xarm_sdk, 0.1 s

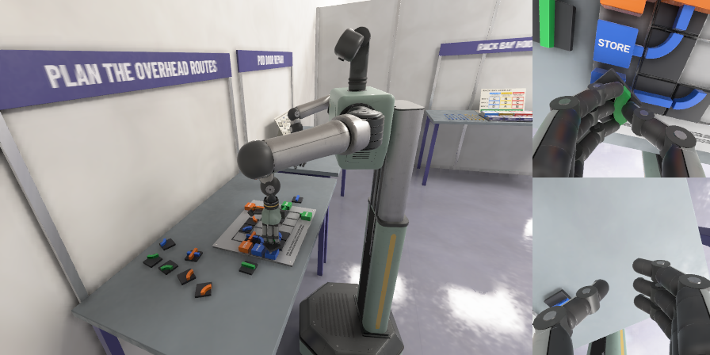R 278 -458 963, -4 -4 -100, -62 -78 5, 26, tips 0 -23 145, 23 21 146, 0 21 146, -23 21 146. L 370 184 897, 0 6 -100, -12 -99 -6, 6, tips 0 10 144, 23 -7 146, 0 -14 146, -23 -7 146. Base. Camera 253 1017 1550, 14 -90 -41, -99 -13 -6
right.set_servo_cartesian([278.0, -457.5, 962.8, 176.9, 0.2, -38.5])
right.set_gripper_position(175)
right.move_thumb(0.0, -22.9, 145.0)
right.move_index(23.0, 21.2, 146.2)
right.move_middle(0.0, 20.7, 146.5)
right.move_ring(-23.0, 20.8, 146.1)
left.set_servo_cartesian([370.2, 183.6, 897.1, -176.8, 0.7, -6.9])
left.set_gripper_position(42)
left.move_thumb(0.0, 9.5, 143.7)
left.move_index(23.0, -7.1, 145.9)
left.move_middle(0.0, -14.4, 146.3)
left.move_ring(-23.0, -7.1, 146.0)
base.move(0.0, 0.0, 0.0)

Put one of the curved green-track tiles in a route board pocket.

right.set_servo_cartesian([278.4, -457.9, 962.8, 176.9, 0.2, -38.5])
right.set_gripper_position(176)
right.move_thumb(0.0, -22.8, 145.0)
right.move_index(23.0, 21.3, 146.2)
right.move_middle(0.0, 20.6, 146.5)
right.move_ring(-23.0, 20.9, 146.1)
left.set_servo_cartesian([371.0, 125.8, 897.6, -176.7, 0.8, -23.9])
left.set_gripper_position(0)
left.move_thumb(0.0, -10.5, 132.4)
left.move_index(23.0, 3.2, 140.8)
left.move_middle(0.0, -2.0, 141.4)
left.move_ring(-23.0, 3.3, 141.4)
